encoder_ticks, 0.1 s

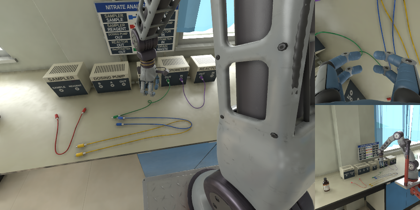R joints -18 24 113 -3 46 -135, 759 140 122, -4 -6 -100, -91 42 1, 26, tips 19 -21 130, 18 21 131, -18 21 131, -18 -21 131. Torso joints 370. Base. Head -9 49. Camera 304 178 538, 65 -10 -75, -15 -99 0
1842,2325,3328,2009,2576,517,26,19,-21,130,18,21,131,-18,21,131,-18,-21,131,370,0,0,2048,1949,2602

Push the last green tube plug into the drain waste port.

1773,2323,3344,2006,2559,465,26,19,-22,131,18,21,131,-18,21,131,-18,-21,131,370,0,0,2048,1949,2602
